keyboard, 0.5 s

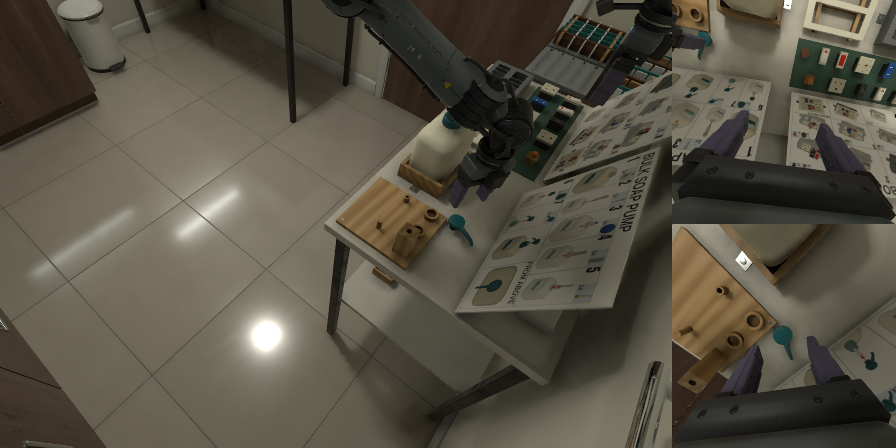R 334 617 518, -1 100 0, 95 0 31, 62. L 578 415 656, 0 100 0, 63 0 78, 94. Base. Camera 1505, 5 82 57, 100 -6 0

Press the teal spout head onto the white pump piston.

R> f33 s7 q6
